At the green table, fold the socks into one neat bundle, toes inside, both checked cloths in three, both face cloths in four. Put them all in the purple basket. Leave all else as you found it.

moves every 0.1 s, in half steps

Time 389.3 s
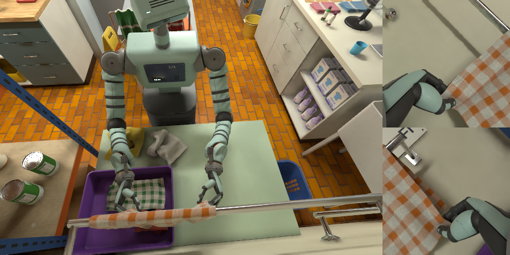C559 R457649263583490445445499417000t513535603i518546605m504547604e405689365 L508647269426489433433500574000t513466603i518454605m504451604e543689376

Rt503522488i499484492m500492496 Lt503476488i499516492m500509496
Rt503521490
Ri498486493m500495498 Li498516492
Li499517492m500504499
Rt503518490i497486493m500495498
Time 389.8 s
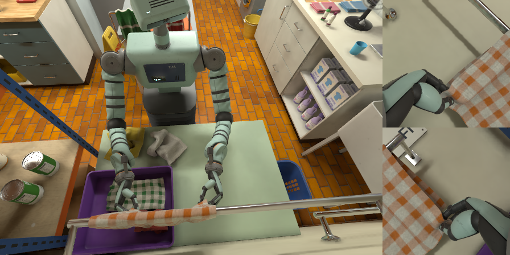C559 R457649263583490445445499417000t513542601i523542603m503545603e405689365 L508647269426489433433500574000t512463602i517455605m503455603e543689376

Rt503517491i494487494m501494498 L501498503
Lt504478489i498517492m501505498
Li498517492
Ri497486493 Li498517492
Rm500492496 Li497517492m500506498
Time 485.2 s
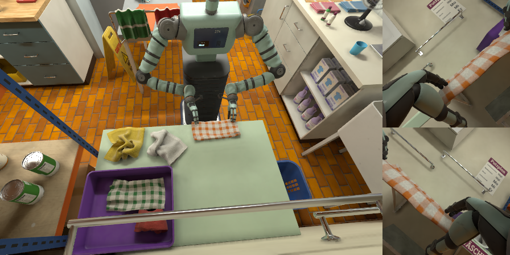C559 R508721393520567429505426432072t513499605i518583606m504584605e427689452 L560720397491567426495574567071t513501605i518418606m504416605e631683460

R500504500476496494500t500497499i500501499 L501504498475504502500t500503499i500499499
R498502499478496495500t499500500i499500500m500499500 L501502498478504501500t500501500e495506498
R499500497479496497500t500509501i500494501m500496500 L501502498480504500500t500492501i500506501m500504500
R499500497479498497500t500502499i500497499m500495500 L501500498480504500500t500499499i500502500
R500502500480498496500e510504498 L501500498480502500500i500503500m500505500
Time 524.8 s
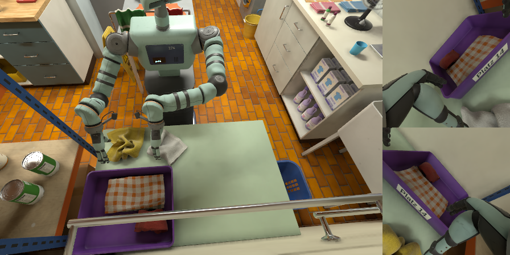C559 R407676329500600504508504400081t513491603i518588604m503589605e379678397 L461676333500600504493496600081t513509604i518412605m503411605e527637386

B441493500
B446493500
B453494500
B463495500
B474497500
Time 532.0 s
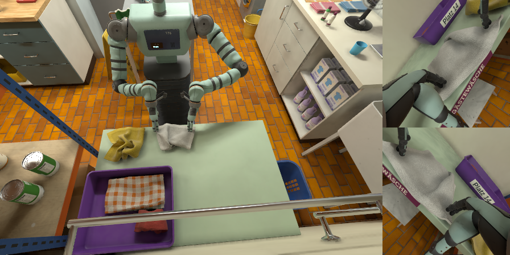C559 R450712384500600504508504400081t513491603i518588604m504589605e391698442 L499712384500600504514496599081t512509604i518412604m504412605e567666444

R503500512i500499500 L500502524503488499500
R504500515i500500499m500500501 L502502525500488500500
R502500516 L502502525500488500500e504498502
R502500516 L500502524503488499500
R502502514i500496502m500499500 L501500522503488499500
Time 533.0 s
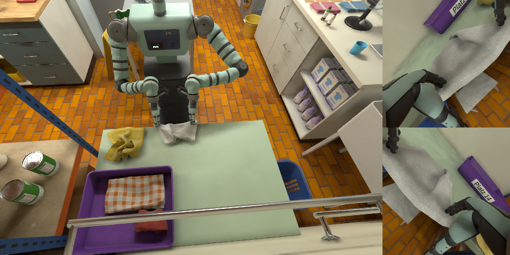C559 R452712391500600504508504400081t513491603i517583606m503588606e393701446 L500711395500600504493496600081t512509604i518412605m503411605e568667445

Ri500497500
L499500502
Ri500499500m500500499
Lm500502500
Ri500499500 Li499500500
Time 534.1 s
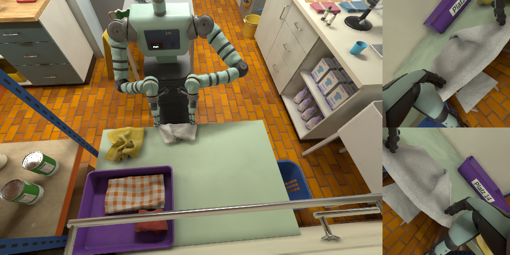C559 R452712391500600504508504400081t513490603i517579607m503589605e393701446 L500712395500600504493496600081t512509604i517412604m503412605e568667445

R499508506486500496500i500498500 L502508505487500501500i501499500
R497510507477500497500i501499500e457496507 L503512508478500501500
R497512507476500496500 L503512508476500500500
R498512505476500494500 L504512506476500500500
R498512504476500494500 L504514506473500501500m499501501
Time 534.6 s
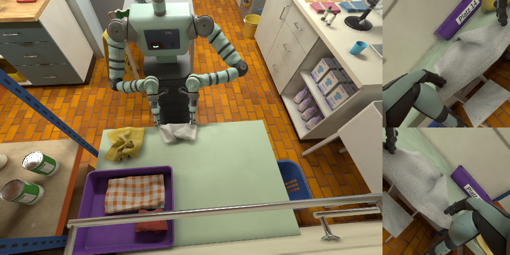C559 R451714392504598483507482402081t513490603i518579606m503589605e383701448 L501714396499598482493517598081t512509604i518411604m504412605e570672451

R498514504474500495500t500501500m500499500 L502514505473500501500i500501501
R497514503474498495500 L501514503473500501500
R497514503475498493500i499499500 L501512503473502501500t500499501m499503501
R497514501475498493500m500499500e472494505 L501514503473502501500
R498514499475498493500t500501500m500499500e474492504 L502514501472502503500i499500500m500503500e503514519
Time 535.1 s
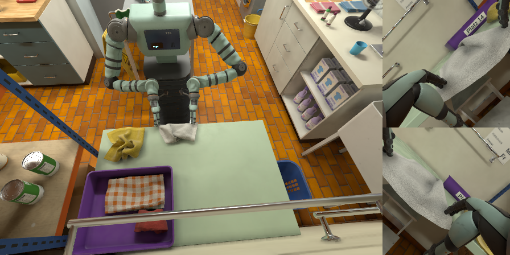C559 R451717392510591459507458410079t513491604i518579606m503588605e375700451 L501717396497591458493542591081t513509604i518414605m503412606e571678459

R498514499474498495500e480496506 L502514501472502503500m500503500e503512519
R499512497472498494500t500502501i500497501m500497500e483496508 L501512498471502502500t500497501i500502500m500503500e500514520
R499512497471498491500t500502501i500498501e484496506 L502510496471502502500t500495502i500503501m500501500e498516519
R498512495471496491500t500503501i500503500m500499500 L502508496471504502500t500499501i500501500e497514516
R499510493472496494500t500507501i500502499m500499500 L502510496469504501500t500498501i500502501m500501500e496514514
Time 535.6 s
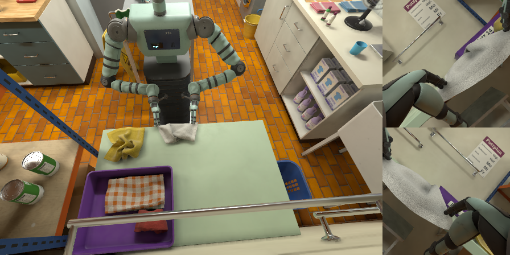C559 R451719390516575436506435425075t513494605i517579607m503585605e370699453 L501719394493575435494565576077t513505605i517416606m504414606e571682463

R499508493472496494500t500502500i500505498m500498500 L502508495469504501500t500492501i500507501m500504500
R499508493470496493500t500503500i500503499 L501506494468504503500t500497500i500500499
R498506495470496493500t500510501i500496501m500494501 L502506496471504502500t500499499i500499499m500504500
R499502497472496494500t500503500i500497500 L501504498471504500500t500501499i500500499m500504500
R499502497473496497500t500502499m500495500 L500502496472504499500t500498499i500503499m500504499
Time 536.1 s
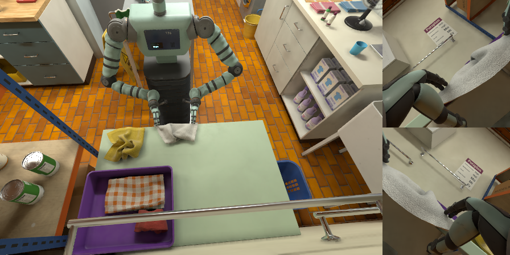C559 R451720388522554419504416445063t513503605i517578606m503580606e370699454 L501720392490554416496584554068t513501605i517419606m504420605e569686466

R500502496473496497500t500500499m500496500 L502502496472504499500t500497500i500504500m500505500e486512496
R500500496474496495500t500502499i500498499m500495499 L502500496473504501500t500496500i500504500m500505500
R499500497474498495500t500503500m500495500 L500500496474502499500t500495500i500505500m500505500
R499500497473498497500t500505500i500496500m500495500 L500500496472502499500t500493500i500505500m500502500
R500500496473496497500i500495500m500496500 L502498496472504499500t500500499i500501500m500501500
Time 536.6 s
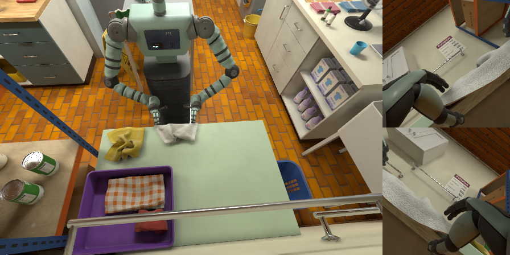C559 R451720386527531409502405469055t513506604i517575605m503573605e373701454 L502720390487530406498595531055t513494605i517426605m504426605e564690466

R500498496477496497500t500506500m500499500 L501498498478502499500t500499500i500501500
Rt500501500i500499500m500499500 Lt500490500i500508500m500505500
Rt500503500i500498500m500498500 L499498502497500501500t500498500i500501500m500502500
Rt500499500m500499500 Lt500496500i500502500m500502500
Lt500503500i500499500
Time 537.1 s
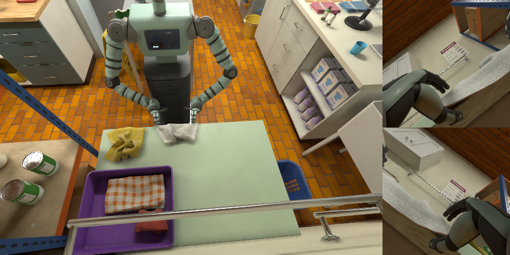C559 R452719386528524407502403476049t513509605i517571605m504570605e375701453 L502719390486523404498597524048t513490605i517429605m504429605e562692466

R500500500497502501500 L501500498498500499500
R500500496491502500500 L502500495492500499500
R501498492487500499500 L504498491487500499500
R501496492487500499500 L502498490487500499500
R500494496489500500500t500502500i500499500m500499500 L501496494490500498500t500498500i500501500
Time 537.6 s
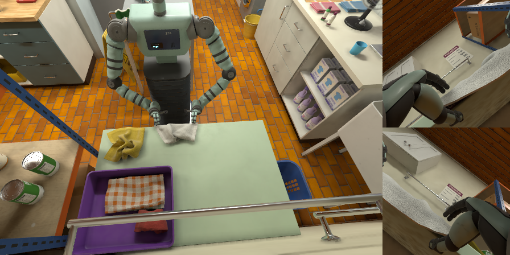C559 R452719384527515405501401485050t513508604i517570605m504570605e378702453 L502719387486515402499599515050t513492605i517430605m504429605e560693465

R499492497494500499500t500506500i500496500m500498500 L501494498494500499500t500493500i500504500m500502500
R500492500496500498500t500504500m500496500 L500492500t500496500m500504500
R500490500t500508500i500495500e500494491 L500490500498500499500t500493500i500505500
R499490502497500501500t500501500i500499500m500499500 L501490503t500499500i500501500m500501500
R499490506t500502500i500498500m500499500 L499490506498500499500t500499500i500502500m500501500
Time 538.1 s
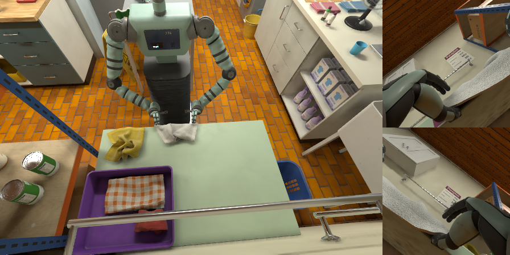C559 R452717383528512405501401488039t513515605i517565605m504567605e378701451 L503717387486513402499599513039t513485605i517434605m504432605e560693465

R499492508t500508498i500493499m500496499 L499490508t500492498i500506499m500504499
R498492510t500502500i500497500m500496500 L498490510t500498500i500503500m500505500
R500490511t500505500i500496500m500498500 L498492510t500498500i500503500m500505500
R500492509501500498500t500498501i501500501 L499492508502500501500m500500501
R499492506503500499500t500499500i500499500 L499492506t500493499i500505499m500501500
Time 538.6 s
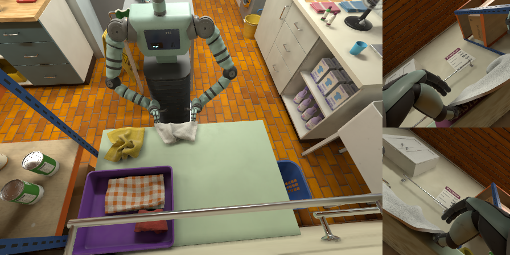C559 R452714385528512405501401487031t513518604i518561606m504564605e376701452 L502714389487513402499599513032t513482604i517439605m504437605e562692466

R498492504t500506499i500496499m500497500 L500492504502500501500t500499500i500502500m500503500e507492494
R499494502502500501500t500501500i500497500m500499500 Lt500494499i500504499m500503499
R501498498504500502500t500502500m500495500 L499496497503500499500t500501501i500500501m500501500
R502498496504500500500t500501500i500498500m500495500 L500498496504500500500t500501500m500502500
R500498496 L500500496504500500500t500495499i500503500m500502500
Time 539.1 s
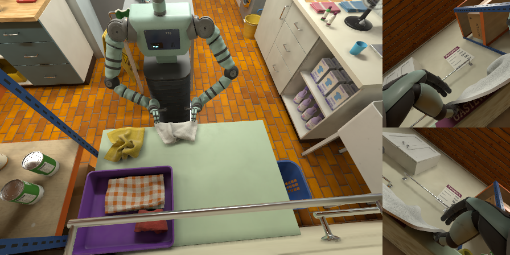C559 R452713385527516405501401484024t513521604i518557605m504559605e375700452 L502714388487516402499599516026t513479604i517441606m504440605e563690465

R500500496503500499500t500503500i500497500m500495500 L502500496504500500500t500499500i500502500m500501500
R501502498504500500500t500504500i500497500m500499500 L500502500t500497500i500504500m500505500
R499502502t499500500i500499500m500499500 L499502502502500501500t500498501i500504500
R498504504t499503500i500497500m500496500 L499504502m500505500
R498504504502500501500t500504499i500496499m500498499 L501504503t500497500i500505500m500505500
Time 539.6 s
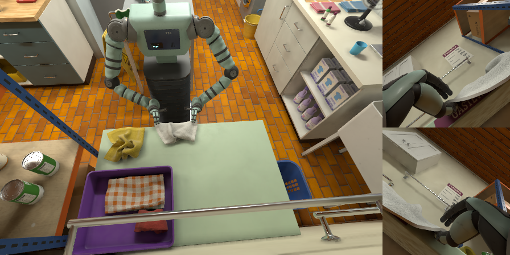C559 R452715384527518406501402482017t513524604i518554605m504554605e375700452 L502715388486518403499598518016t513475605i517447605m504446605e563690464

R499504502t500500501i500499500m500499500 L501504503502500501500t500496500m500505500
R499504502t500503500i500496500m500496500 L499504502t500495500i500505500m500505500
R501502503502500501500 L498504504503500499500m500504500
R501502503t500505500i500496500m500496500 Lt500493498i500506498m500503499
Rt500504500i500496500m500495500 L499502502502500501500t501482493i500513495m500506497
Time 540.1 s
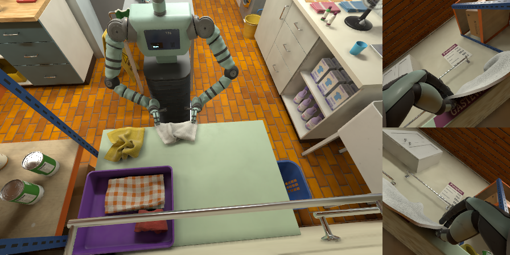C559 R452716384527520406502402480008t513528604i518549605m504550605e375700452 L502716388486520403499598520003t513468604i517454605m504452605e563690465

R499500502t500504500i500496500 Lt503474488i499518492m500509496
R499500502t500504500i500495500m500495500 Lt503476488
Rt500504500i500495500m500495500
R499498502t500505500i500495500m500495500 L502498501t503476488i498517492m500506498
Rt500506500i500493499m500494500
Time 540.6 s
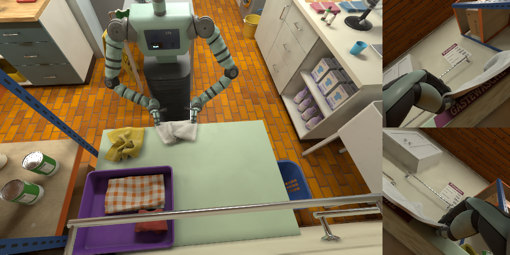C559 R452716385527520406502402480002t513530606i518545606m504545607e375700452 L502716388486520403499598521000t513466603i518455605m503456603e563690465

Ri500493498m500493499 Li498518492
Rt500509498m500495498 Lt503475487i498518491m501506497
Rt502522492i498486494m500491495
Rt503532485i497480490m501487492 Li498518491
Rt504535482i496477488m501486492 Lm500506497
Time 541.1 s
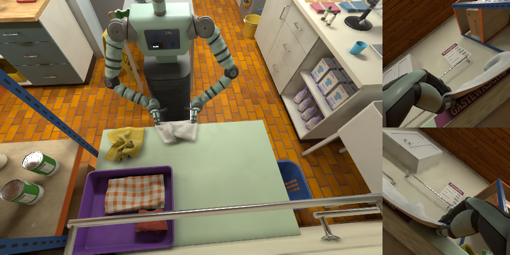C559 R452716385527520406502402480000t513531606i519544606m503542606e375700452 L503716388486520403498598521000t514466604i518456605m504457603e563690465

Rt504534483 L497500501
Rm501489494 L498500499
hold
hold
hold
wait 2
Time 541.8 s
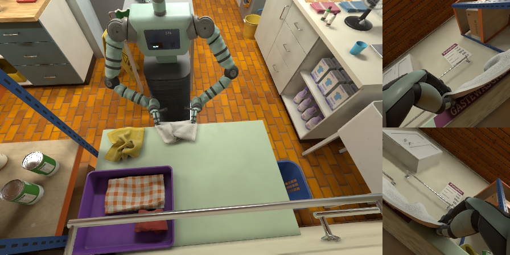C559 R452716385527520406502402480000t513531606i519544606m502541605e375700452 L502716388486520403499598521000t514466604i518456605m504457603e563690465

hold
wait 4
R499490502504500500500 L499492502504500500500
R501480503509500500500 L498482504508500501500
R501476503511500500500 L498474504508500501500
R499472502510500502500 L498470504509500500500m500506497
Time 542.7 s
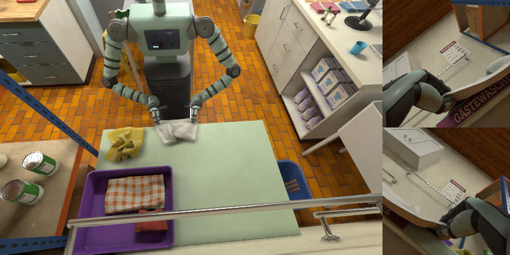C559 R452712385527525407502403474000t513531606i519544606m502541606e372699452 L502712388486525404498597526000t514466604i518456605m504457603e566688465

R500466500513500501500 L500466500515500500500
R501462498519500502500e482484487 L500464496519500502500
R502458495522500501500e483482484 L501460492521500503500i498518491
R502456490522500501500e488484484 L504456491521500503500e526460485
R504454486522500501500e491484481 L505452489521500503500
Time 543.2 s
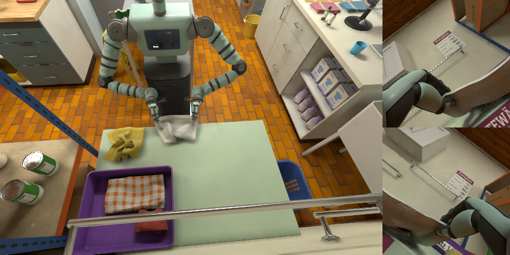C559 R452701383527543414503410456000t513531606i519543606m502541605e368695449 L503701386486544411497590544000t513466604i517456605m504458603e573680463

R504452486522500501500 L505450485522500501500
R504450486521500503500 L505452485523500502500
R504450486521500503500 L506452487522500501500
R504452486522500501500 L506452487519500502500
R504452486519500502500e509482471 L505452485519500502500e513454482
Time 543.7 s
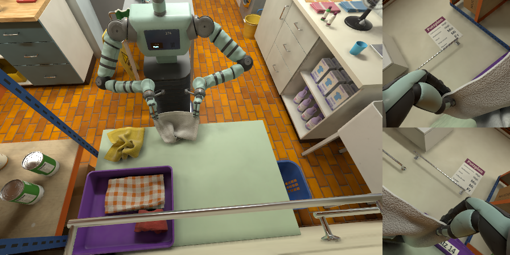C559 R454688379526561425504422438000t513531606i519543606m502541605e368691443 L504689382485561422496578562000t513466604i517456605m504458603e578669459

R505452485517500501500e512480468 L505450485519500502500e512450479
R505450485517500501500e516482468 L505450485517500501500t503474487e511450481
R505450485519500502500t504534483e521482468 L505450485517500501500e508450482
R505450483519500502500e524480467 L507450484519500502500e505450483
R505452485517500501500e527480468 L507450484519500502500i499518491e505448485
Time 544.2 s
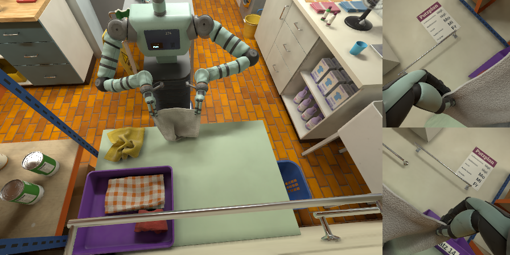C559 R455675374525573437506434426000t513531606i519543606m502541605e373686434 L506676377484573434495566575000t513466604i517456605m504457603e580655454

R505454485517500501500e529482469 L505452485517500501500e503448484
R504454486517500501500e531480470 L506454487517500501500m500506497e502448486
R505456489517500501500e533478471 L505456489517500501500
R504458491514500502500e529478474 L504456491514500502500
R503460493510500502500e528480477 L505458493510498502500
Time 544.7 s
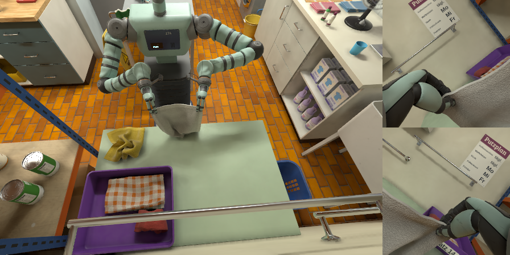C559 R456664370524582449507446416000t512531606i519543606m502541606e381680426 L507664374483582446494554584000t513466604i517456605m503458603e581641451

R503460493508500501500e525480478 L503460493508500501500
R503462493509500500500e524478480 L503462493509500500500
R502464495509502500500e524478480 L505464493511500500500
R502464495508502501500 L504464495508500501500
R502466495508500501500 L502466496508500501500
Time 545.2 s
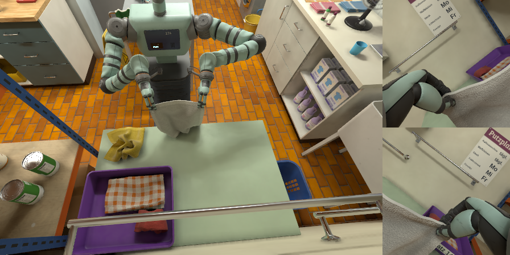C559 R457654368523587456507453412000t512531606i519543606m502541606e388674420 L509654372482586453494547588000t513466604i517456605m503458603e580632450

R503468497509500500500 L502466495509500500500
R503468497509500500500 L503466497509500500500
R502470496508500501500 L503470499508500501500
R502482501 L500482500
hold
